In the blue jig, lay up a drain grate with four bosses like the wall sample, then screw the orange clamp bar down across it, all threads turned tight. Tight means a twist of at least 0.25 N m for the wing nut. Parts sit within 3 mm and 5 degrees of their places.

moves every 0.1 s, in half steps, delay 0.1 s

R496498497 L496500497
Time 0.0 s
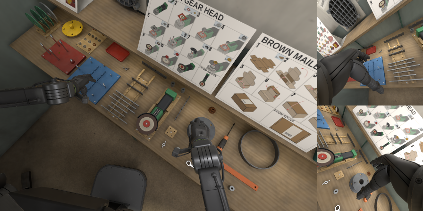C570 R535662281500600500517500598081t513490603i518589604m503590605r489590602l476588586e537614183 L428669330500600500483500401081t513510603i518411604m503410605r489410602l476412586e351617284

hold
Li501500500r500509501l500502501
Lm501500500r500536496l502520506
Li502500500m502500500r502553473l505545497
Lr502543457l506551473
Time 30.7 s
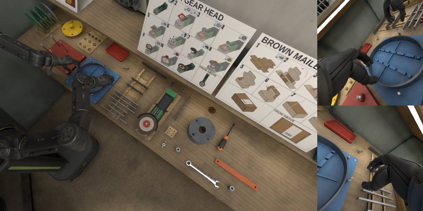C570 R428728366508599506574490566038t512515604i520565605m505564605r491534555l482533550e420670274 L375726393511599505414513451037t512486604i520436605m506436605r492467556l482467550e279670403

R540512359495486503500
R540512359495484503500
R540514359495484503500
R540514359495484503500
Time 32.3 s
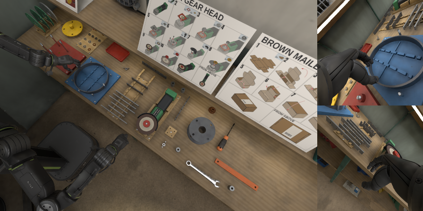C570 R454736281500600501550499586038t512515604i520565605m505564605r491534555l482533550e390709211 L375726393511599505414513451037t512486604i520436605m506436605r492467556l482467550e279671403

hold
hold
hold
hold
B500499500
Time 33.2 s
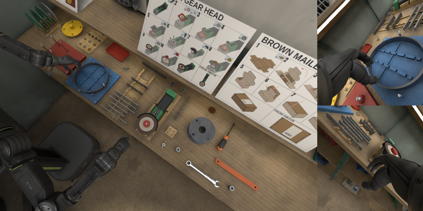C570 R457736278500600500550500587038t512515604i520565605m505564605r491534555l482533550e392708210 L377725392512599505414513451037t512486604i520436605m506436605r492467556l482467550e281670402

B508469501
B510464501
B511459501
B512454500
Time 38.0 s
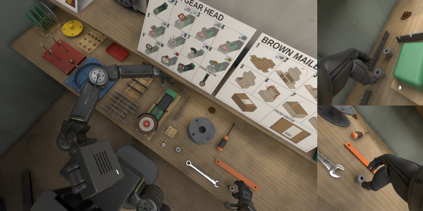C570 R603737225500600500549500587038t512515604i520565605m505564605r491534555l482533550e538708157 L527738380510599504407510465038t512486604i520436605m506436605r492467556l482467550e430682351

hold
L500512498496500509500
L503524496492500519500
L503536496492500519500
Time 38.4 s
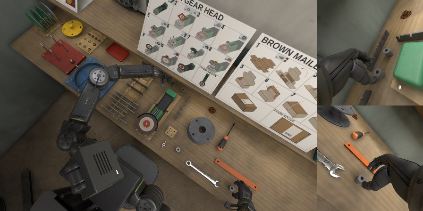C570 R603737225500600500549500587038t512515604i520565605m505564605r491534555l482533550e538708157 L527739380507600503407508465038t512486604i520436605m506436605r492467556l482467550e431682351

L500540498495500513500
L498530498
hold
hold
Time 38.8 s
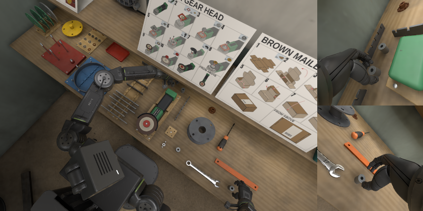C570 R603737225500600500549500587038t512515604i520565605m505564605r491534555l482533550e538708157 L528745379500600500406500465038t512486604i520436605m506436605r492467556l482467550e436685349

L498500500t500497500i500503500m500502500
Lt500494500i500505500m500505500
Li500506500
Lt500495500i500506500m500505500
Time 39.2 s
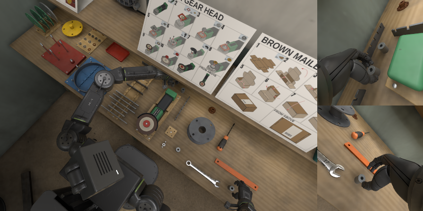C570 R603737225500600500549500587038t512515604i520565605m505564605r491534555l482533550e538708157 L528746379500600500406500465030t512482604i520439605m506439605r492467556l482467550e436686349

Lt500496500i500506500m500505500
Lt500496500i500506500m500505500
Lt500496500i500506500m500505500
Lt500499500i500502500m499500500
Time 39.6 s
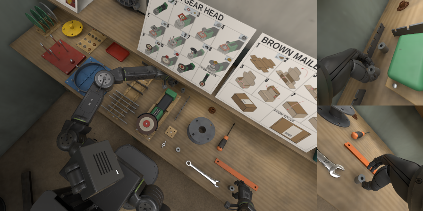C570 R603737225500600500549500587038t512515604i520565605m505564605r491534555l482533550e538708157 L528745379500600500406500465021t512479605i520445606m506444605r492467556l482467550e436686349

Lt501490497i499505498m499503498r500500499l500500499
Lt502481494i498508497m499506497r500500497l501500498
Lt503477492i498511496m500509496
Li498512496r500500497l501500498
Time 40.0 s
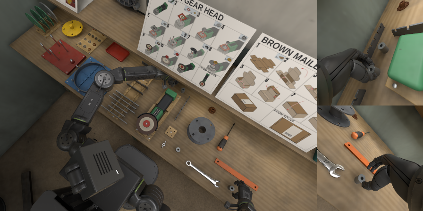C570 R603737225500600500549500587038t512515604i520565605m505564605r491534555l482533550e538708157 L528746380500600500406500465018t512476604i520446606m505445604r492467554l482467549e436686349

Li498513496m500510497l501500498
Lr500500498
Lr500500498l500500498
hold
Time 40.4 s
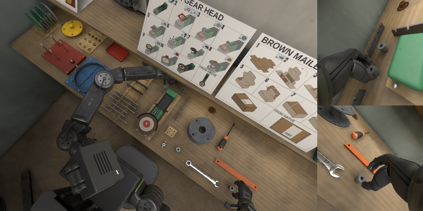C570 R603737225500600500549500587038t512515604i520565605m505564605r491534555l482533550e538708157 L528745379500600500406500465018t512476604i520446606m505446605r492467552l483467547e436686349

Lm500509496r500500498l500500498
L498496500500500498500
L496478499503500493500
L492458498505500487500r500499498l500499499e472472507
L471446494508500481500
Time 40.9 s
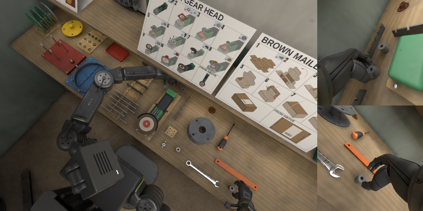C570 R603737225500600500549500587038t512515604i520565605m505564605r491534555l482533550e538708157 L528744380502600501406502465018t512476604i520446606m505446605r492467549l482467544e436686350

L443446489506502479500
L410456481505504483500
L380466477502506490500
L363474473498508498500
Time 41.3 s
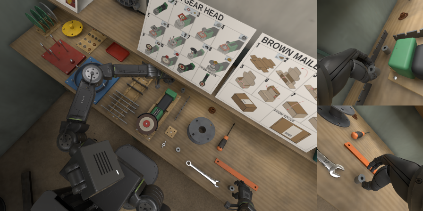C570 R603737225500600500549500587038t512515604i520565605m505564605r491534555l482533550e538708157 L519736378512599505407513466018t512476604i520446606m505446605r492466548l482466544e424679352

L355478472497508506500e364478500
L353482471495508513500e372478489
L353484469492508519500
L353488471492506519500
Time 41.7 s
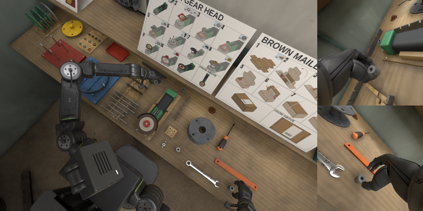C570 R603737225500600500549500587038t512515604i520565605m505564605r491534555l482533550e538708157 L497733374510599504405510470018t512476604i520446606m505446605r492466548l482466544e401675353

L353490471493506517500
L351492471495508513500
L351494471497508507500
L351496471497508506500
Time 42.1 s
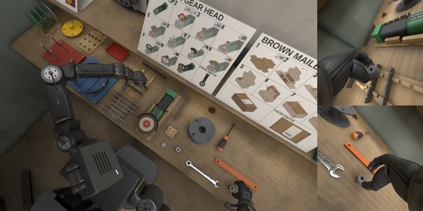C570 R603737225500600500549500587038t512515604i520565605m505564605r491534555l482533550e538708157 L474731370502600501404502473018t513476604i520446606m505446605r492466548l482466544e381675349

L351496471497508504500
L351498471499508504500
L349498471500508502500
L349498471500508502500
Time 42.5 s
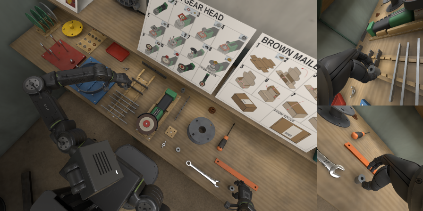C570 R603736225500600500549500587038t512515604i520565605m505564605r491534555l482533550e538708157 L451731365501600501403501477018t513476604i520446606m505446605r492466548l482466544e360683338

L350496473498508502500
L350496473498508502500
L351498471498508502500e435576383
L351498471500508502500e447568384
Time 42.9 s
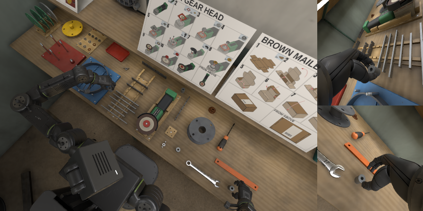C570 R603736225500600500549500587038t512515604i520565605m505564605r491534555l482533550e538708157 L428730361501600501402501480018t513476604i520446606m505446605r492466548l482466544e344693321

L357500472500508502500e456544390
L378506476e469522408
L406512482e475498428
L439510488498504502500
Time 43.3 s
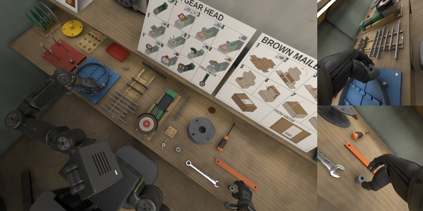C570 R603736225500600500549500587038t512515604i520565605m505564605r491534555l482533550e538708157 L406731357501600501401501484018t513476604i520446606m505446605r492466548l482466544e336702303

L467508494
hold
L496500499500500502500
hold
